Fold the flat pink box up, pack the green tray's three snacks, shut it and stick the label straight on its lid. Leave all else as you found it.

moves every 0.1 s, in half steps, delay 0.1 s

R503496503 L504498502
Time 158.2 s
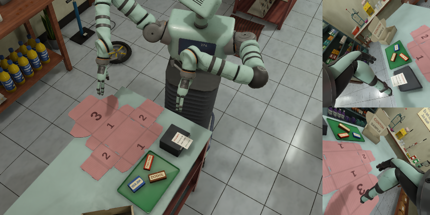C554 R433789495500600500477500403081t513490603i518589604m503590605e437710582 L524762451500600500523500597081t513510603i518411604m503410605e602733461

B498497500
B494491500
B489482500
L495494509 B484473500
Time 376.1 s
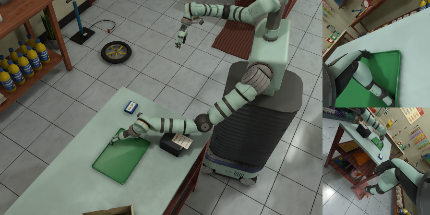C554 R533804589495600491447490416043t513511605i518567605m503567606e605788646 L459845453496599512596500526081t512527592i519393592m504392594e557804449

L548500569m500502501
L548500569t501501499m500501500
L549500566t502502499i499500500
L549500566
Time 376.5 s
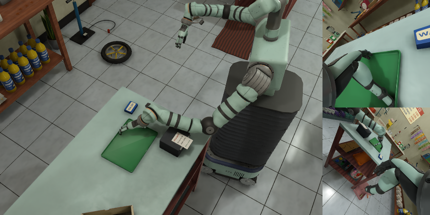C554 R533804589495600491447490416043t513511605i518567605m503567606e605788646 L469845468496599512596501526081t512527592i519393592m504393594e565813452

L547498567
L547498567
L547500567
L547500567m499500500
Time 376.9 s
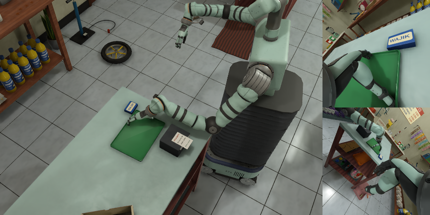C554 R533804589495600491447490416043t513511605i518567605m503567606e605788646 L478845483496599512596501526081t513528592i518393592m504393594e571820458

L546498566
L546498566
L546498566t501502498
L544498564
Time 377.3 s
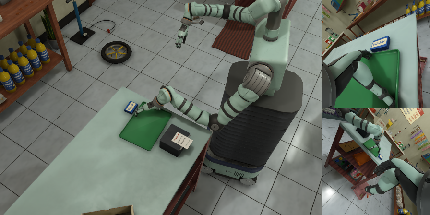C554 R533804589495600491447490416043t513511605i518567605m503567606e605788646 L488845498496599513597500526081t513528592i518393592m503392593e576824466

L535498549m501500500
L524498532
L517498525t501501499
L516498523e500500503
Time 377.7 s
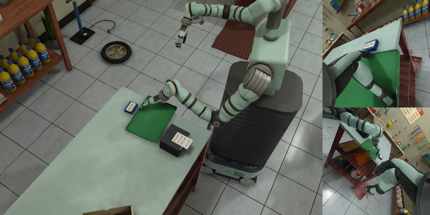C554 R533804589495600491447490416043t513511605i518567605m503567606e605788646 L494845507496599513597500526081t513529591i518393592m504392593e579826472

L511498514e497498493
Lt501500500e496498495
hold
Lt500499501i500501501m499501501
Lt499496503i500503502m499502501
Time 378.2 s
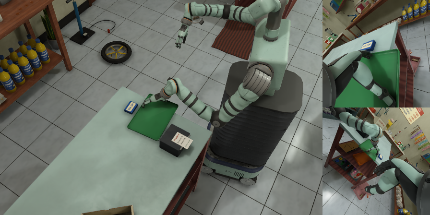C554 R533804589495599491447490416043t513511605i518567605m503567606e605788646 L495845508496599513597500526081t514528592i518394593m504392593e579826471

Lt499495504i500504503m500503502
R507502502498504507500t500502500i500499500m500499500 L502492499i500503502m500503501
R517512512494512518500t500508499i500495500m500497499 L502478499t500502498i500498498m500501500
R527518517492518525500t500502500i500498500m500499500 L502466499m500499499
R528520519491520528500m500499500 L503462500i500497498
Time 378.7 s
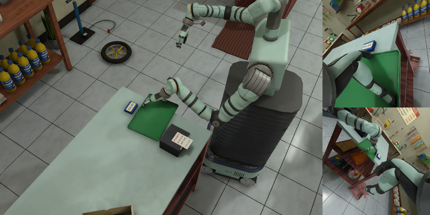C554 R535806591486598489443483420038t513515604i518565605m504566605e615794648 L495842508497599513597500526081t513526594i518396594m504394594e578826473

R527520517490520529500 L503448500t500496503i500505504m500505504e479490506
R525520515491520528500 L502422499500502500500t500491507i500510508m500511508e466482502
R525520515491520528500 L506414498500508503500t500490507i500511508m500511508e466482496
R525522515491520528500 L515426496498518507500t500492505i500512507m500511507e478488489
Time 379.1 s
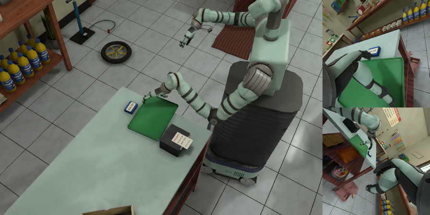C554 R540810595463592486437464431039t513514605i518565605m504566605e633807645 L495828508496599513597501525081t513522597i518400598m504400599e573823473

R527522517490520526500 L522442495496526511500t500495503i500513506m500511505
R525520515490520526500 L525460495494530512500t500496502i500513504m500512503
R525522515491520528500 L526472497494532512500t500496502i500510502m500511501
R525522515491520528500 L525476495496532511500t500494503i500509501m500511501
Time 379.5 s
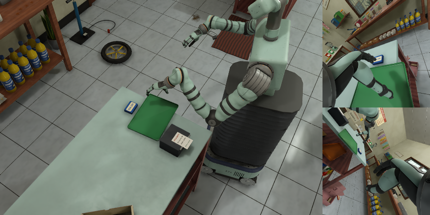C554 R545815599443581486436446445039t513514605i518565605m504565605e651818635 L499817508490599511599509504081t513514601i518416605m504414605e573823467

R524522514491520528500 L525476495496530511500t500492503i500510500m500512500
R524522514491520528500e567524443 L525474495496530511500t500489502i500505500m500505500
R525522515491520528500e562510455 L525474495496532511500t500490501i500504500m500505500
R524522514491518528500e556494483 L525474495494532512500t500490500i500503500m500503500
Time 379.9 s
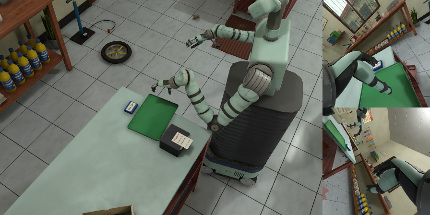C554 R549820603425566491442430459039t513514605i518565605m504565605e667823623 L505812507484598510596518480067t513504604i518425605m504425605e575822459

R523520512490518529500e542468530 L526474494494530512500t500499500i500501500m500501500
R521524516491522528500e520444576 L525476495496530511500t500490501i500508500m500504500
R523526522491524528500e502446576 L519480498499524508500t500497500i500501500m500501500
R525524521491522528500e499474534 L510490500500512503500t500496500
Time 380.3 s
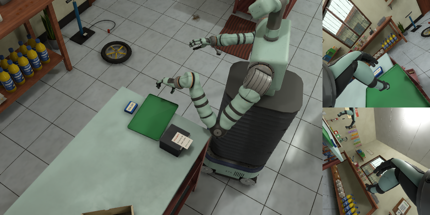C554 R554825606413549500453416472039t513514605i518565605m504565605e673814634 L510807506477597511587525458055t513496605i518430605m504428605e576821451

R524520517490520529500e502502496 Lt500498500i500500499m500501500
R523518515490520529500 L502496499500500500500i500499500m500499500
R523520515490520529500 Li500499500
R523520515490520529500
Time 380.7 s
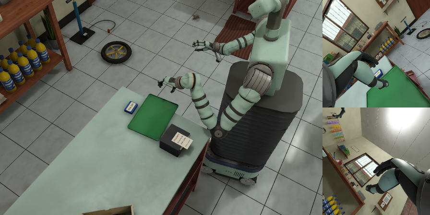C554 R559831611405527513471405486039t513514605i518565605m504565605e673816631 L510807506477597512586526455052t513493605i518429605m504428605e576820451

R523522515491520528500 L502498499
R521522514490520526500
R521522514490520526500
R521522516491520528500
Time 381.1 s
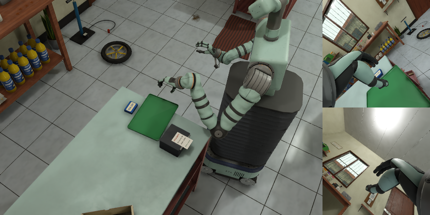C554 R563835615404510524488401495039t513514605i518565605m504565605e672823621 L510807506477597512586526455053t513493605i518428605m504428605e576821451

R517516512492516522500
hold
hold
hold
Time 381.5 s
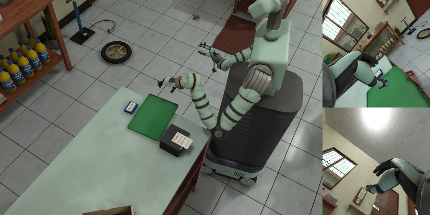C554 R566838617405500533500400500039t513514605i518565605m504565605e670825617 L510807506477597512586526455053t513493605i518428605m504428605e576821451

hold
hold
L500498497
hold
hold
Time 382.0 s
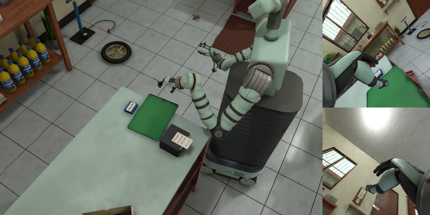C554 R566838617405500533500400500039t513514605i518565605m504565605e670825617 L510807506477597512586526455053t513493605i518428605m504428605e576821451

hold
B500500502
B500498508
B500496516
B500494525
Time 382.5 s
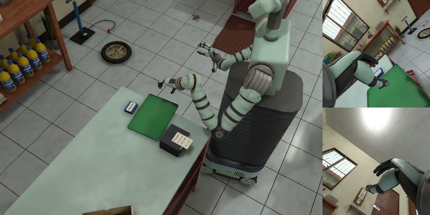C554 R564838615405500530500400500039t513514605i518565605m504565605e668825618 L511807503477597511587526457053t513493605i518428605m504428605e578821450

B501492533
B501489541
B501488548
B501487554
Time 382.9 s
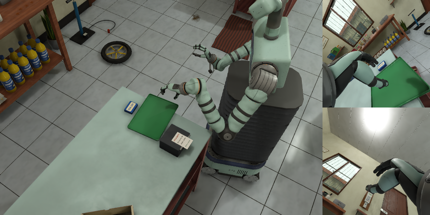C554 R555838610402500518500400500039t513514605i518565605m504565605e658825625 L516807492476597508591526468053t513493605i518428605m504428605e589821447

B501485561
B502483567
B502482570
B502482574
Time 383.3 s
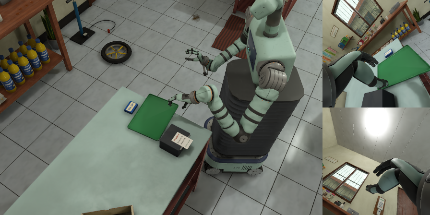C554 R541838597400500498500400500039t513514605i518565605m504565605e639825633 L527807474474597503596526487053t513493605i518428605m504428605e608820445

B502481577
B502481579
B502481580
B502480580
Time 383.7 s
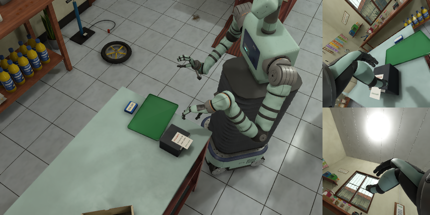C554 R529838579403500474500400500039t513514605i518565605m504565605e615825637 L545807456474597497596526511053t513493605i518428605m504428605e630821447

B502480579
B502481577
B502482575
B502482571
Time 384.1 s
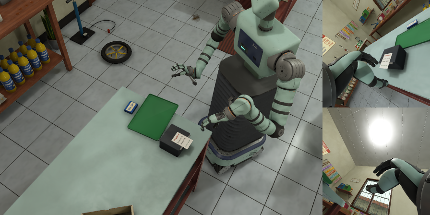C554 R521838559413500452500400500039t513514605i518565605m504565605e591825636 L566807443476597491591526534053t513493605i518428605m504428605e651821455

B502483567
B502485561
B501487556
B501488549
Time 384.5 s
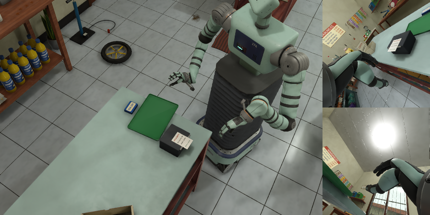C554 R518838541424500436500400500039t513514605i518565605m504565605e572825630 L585807436478597486582526551053t513493605i518428605m504428605e666821465

B501489542
B501491534
B500494526
B500496518
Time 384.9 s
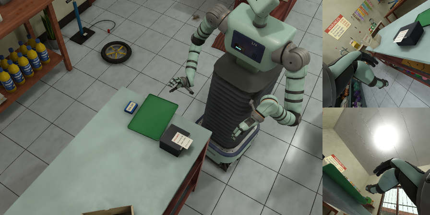C554 R518838531431500428500400500039t513514605i518565605m504565605e562825626 L596807434480597484576526559053t513493605i518428605m504428605e674821472

B500498509
hold
hold
hold
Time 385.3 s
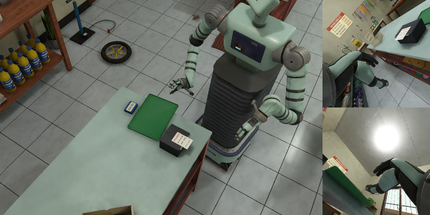C554 R519838530432500426500400500039t513514605i518565605m504565605e560825625 L598807434480597484575526561053t513493605i518428605m504428605e675821473

R493512485500498500500
R484526467
R479526461500498500500
R476522460
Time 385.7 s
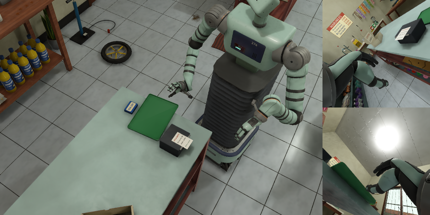C554 R515842524433500426500400500039t513514605i518565605m504565605e558828617 L598807434480597484575526561053t513493605i518428605m504428605e675821473

R473514460502498499500
R469504461
R467498462
R469498466t500503500i500497500m500497500
